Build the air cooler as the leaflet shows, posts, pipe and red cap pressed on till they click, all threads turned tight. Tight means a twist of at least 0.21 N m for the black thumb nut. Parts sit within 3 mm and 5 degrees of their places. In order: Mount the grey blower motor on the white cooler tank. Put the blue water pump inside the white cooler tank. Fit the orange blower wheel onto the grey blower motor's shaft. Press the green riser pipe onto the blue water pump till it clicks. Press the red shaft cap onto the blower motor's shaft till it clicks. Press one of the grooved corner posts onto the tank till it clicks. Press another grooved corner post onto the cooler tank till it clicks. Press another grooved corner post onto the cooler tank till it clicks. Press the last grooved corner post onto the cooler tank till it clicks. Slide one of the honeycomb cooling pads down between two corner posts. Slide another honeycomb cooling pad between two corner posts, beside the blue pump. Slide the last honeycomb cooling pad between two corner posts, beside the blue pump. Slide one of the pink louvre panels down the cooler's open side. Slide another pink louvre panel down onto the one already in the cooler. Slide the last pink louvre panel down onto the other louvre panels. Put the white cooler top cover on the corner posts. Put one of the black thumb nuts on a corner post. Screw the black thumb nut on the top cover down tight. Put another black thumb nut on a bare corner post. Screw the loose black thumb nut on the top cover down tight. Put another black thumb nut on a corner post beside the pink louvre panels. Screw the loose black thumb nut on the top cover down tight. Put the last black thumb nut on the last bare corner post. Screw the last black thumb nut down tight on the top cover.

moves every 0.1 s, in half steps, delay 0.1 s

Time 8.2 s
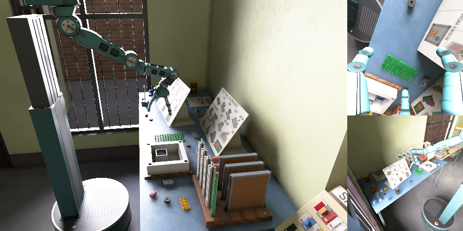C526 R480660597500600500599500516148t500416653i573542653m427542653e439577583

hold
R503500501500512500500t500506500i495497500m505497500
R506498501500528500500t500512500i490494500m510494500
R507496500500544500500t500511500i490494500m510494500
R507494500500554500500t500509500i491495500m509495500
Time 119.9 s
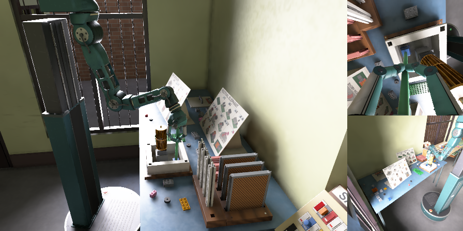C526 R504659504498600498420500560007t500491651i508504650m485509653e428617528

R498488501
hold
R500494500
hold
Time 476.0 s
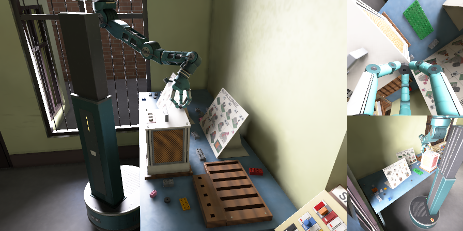C526 R509626536500600500588500547022t500480652i516509651m483510651e468563578

R500498500500496500500t500499500i501500500m499500500
R500498500500486500500t500499500
R500498500500454500500t500498500i501501500m499501500
R498500501500422500500m499501500
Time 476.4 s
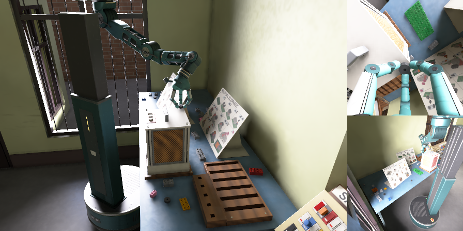C526 R509625536500600500581500559026t500478652i518510652m482510651e467567580

R498502501500404500500
R498502501500400500500t500499500
R498500501500398500500t500500499i501500500
R497500499500400500500t500499500i502501500
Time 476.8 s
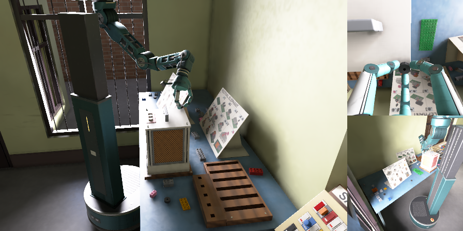C526 R509626536500600501523499597028t500477652i518510652m481511651e458582586

R497500499499400498500t500501500
R498500501499400498500t500500501
R498500501500400500500t500499500i502501500m498501500
R499500498500406500500m498501501
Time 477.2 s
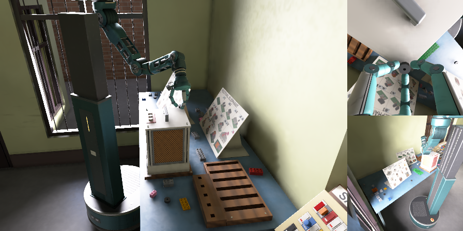C526 R509626536500600500454500589029t500476652i520511652m481511651e450589587

R499500498500438500500t500499500m498501501
Rt500499501i501501501m498501501
R500500500500496500500
hold
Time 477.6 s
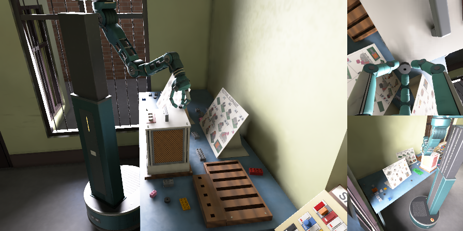C526 R509625536500600500432500573033t500475653i522513653m479512652e447590586

Rt500503500i498499500m502499500
Rt500506500i495497500m504498500
R500500500500502500500
R500500500500506500500t500502499i497499499m502499499
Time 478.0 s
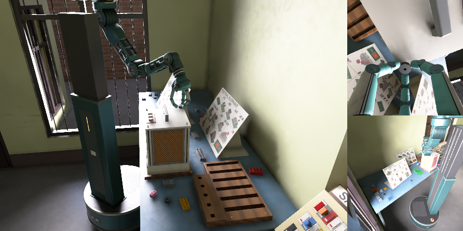C526 R509625536500600500432500573026t500479653i518511653m481511652e447590586

R500500500500514500500t500505497i494496496m506496497
R498500501500544500500t500508496i490494494m509495495
R498500501500578500500t500507497i492495496m507496497
R501500502500596500500t500508497i491495496m508495496
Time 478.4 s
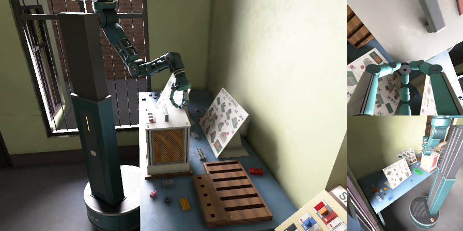C526 R509626535500600500457500590023t500480652i517510651m483510651e450589587

R501498502500602500500t500509496i490494495m510494495
R501498502500602500500t500510496i488493494m512493494
R501498502500602500500t500511495i487492493m513492493
R501498502501600502500
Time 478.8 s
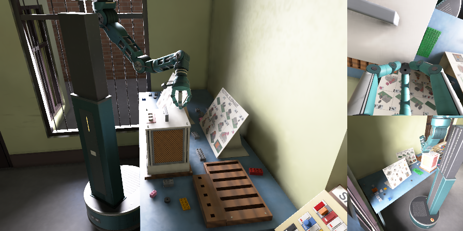C526 R509626535501600500527500596022t500481652i517510651m484509651e458582586

R501498502501600502500
R501498502500600500500
R500498500500594500500
R498498501500562500500
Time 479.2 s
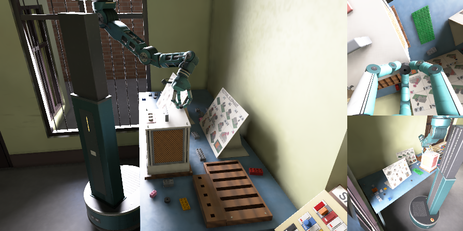C526 R509626535500600500583500556022t500481652i516510651m484509651e467566580

Rt500509497i489494495m511494495
Rt500506497i492495496m508495496
hold
Rt500505498i494496497m507496497
R500498500t500502499i498499499m502498499
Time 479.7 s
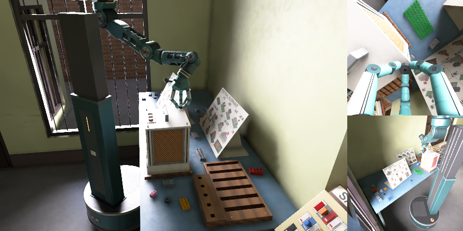C526 R509626536500600500588500547022t500480652i517510651m483510651e468563578

R500498500501498502500t500499500i501500500m499500500
R500498500500496500500t500499500
R501498502500488500500t500498500i501501500m499501500
R501500502500456500500t500498500i502501500m498501500
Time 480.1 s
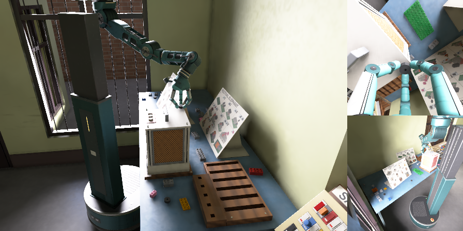C526 R509626535500600500586500551026t500478652i518511652m482510651e468564579

R501500502500420500500
R498502501500402500500m499500500
R496500501500400500500t500499500i501501500m499501500
R497500499500400500500t500498500i501501500
